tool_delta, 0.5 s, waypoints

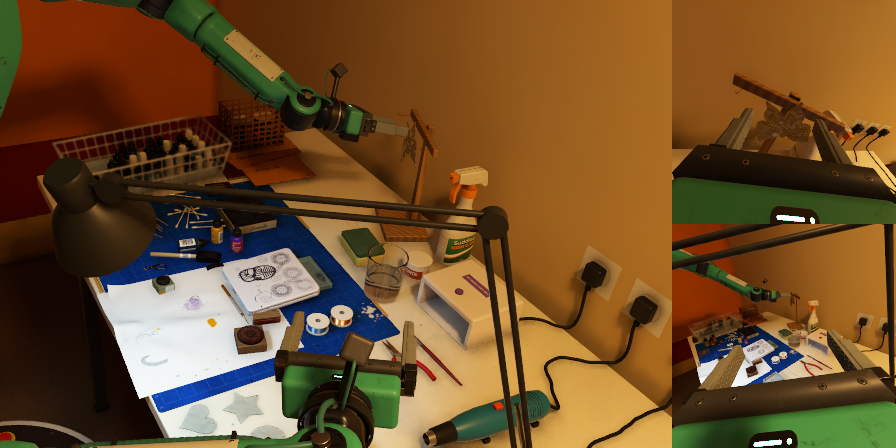R 72 501 563, 13 7 99, 99 -10 -13, 110. L 189 601 1319, 97 18 19, 23 -25 -94, 79. Camera 845, 6 54 84, 99 -11 0

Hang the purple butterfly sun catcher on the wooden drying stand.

R500500500500500500500 L501495412507475500504
